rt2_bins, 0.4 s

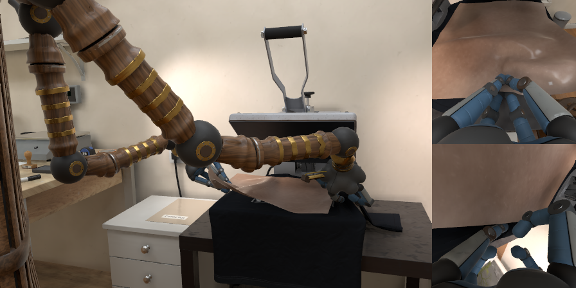R 905 -85 830, 44 48 -76, 81 15 56, 14, tips 0 0 178, 34 0 132, 0 34 133, -35 0 132. L 649 245 832, 53 -58 -61, -23 -80 56, 0, tips 0 11 182, 10 3 184, 0 -9 183, -10 0 184. Camera 38 -1014 1222, 41 90 -16, 91 -42 -4

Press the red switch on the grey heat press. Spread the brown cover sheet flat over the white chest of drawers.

0 128 128 128 128 128 128 223 128 128 128 128 128 128 128 128 128 128 128 128 128 128 128 128 128 128 255 128 128 128 128 128 128 128 128 128 128 128 128
